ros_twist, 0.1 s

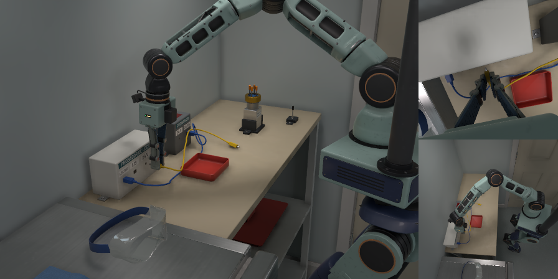R 505 343 68, 6 3 -100, 32 -95 -1, 11. Base. Camera -446 1107 652, 64 -66 -40, -72 -69 -2

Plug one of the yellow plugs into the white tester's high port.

twist: {linear: {x: 0.018, y: 0.001, z: 0.000}, angular: {x: 0.00, y: 0.00, z: 0.00}}
gripper: {position: 0.000}
cmd_vel: {linear: {x: 0.000, y: 0.000}, angular: {z: 0.00}}
